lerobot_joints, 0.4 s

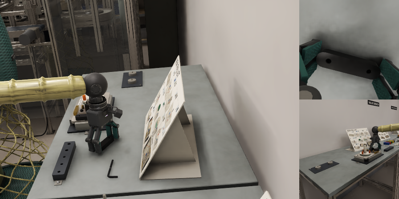R joints 94 84 80 90 -91 -84 44, 641 -730 14, 0 -1 -100, -61 -80 0, 98. Torso joints 610. Base. Camera 707 -1825 672, 10 90 -42, 99 -14 -8
{"j1.pos": 94.1, "j2.pos": 83.9, "j3.pos": 80.5, "j4.pos": 90.4, "j5.pos": -90.6, "j6.pos": -84.4, "j7.pos": 43.8, "grip.pos": 87, "t1.pos": 609.5, "forward.pos": 0.0, "left.pos": 0.0, "turn_left.pos": 0.0}

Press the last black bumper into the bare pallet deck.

{"j1.pos": 100.0, "j2.pos": 84.0, "j3.pos": 82.6, "j4.pos": 93.4, "j5.pos": -89.8, "j6.pos": -92.3, "j7.pos": 28.4, "grip.pos": 79, "t1.pos": 609.6, "forward.pos": 0.1, "left.pos": 0.0, "turn_left.pos": 0.0}
